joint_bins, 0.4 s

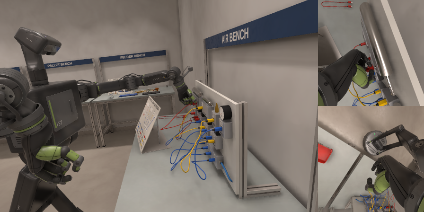R joints 90 88 -67 116 112 -96 -152, 375 -363 321, 67 28 -69, -73 11 -67, 15, tips 17 26 107, 17 68 108, 6 44 74, -10 40 66, -21 39 60. L joints 88 50 -79 68 -111 80 -44, 655 388 263, 58 -40 -71, 13 -81 57, 2, tips 17 -34 107, 18 -58 109, 6 -45 64, -10 -43 56, -22 -42 52. Torso joints 460. Base. Camera 639 -693 554, -18 95 -25, 98 16 -11

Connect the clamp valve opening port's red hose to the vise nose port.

128 127 128 127 128 128 128 39 128 128 128 128 128 128 128 128 128 128 128 128 128 128 128 129 120 128 113 128 126 121 0 128 128 128 128 129 128 128 128 128 128 128 128 128 128 128 128 128 128 128
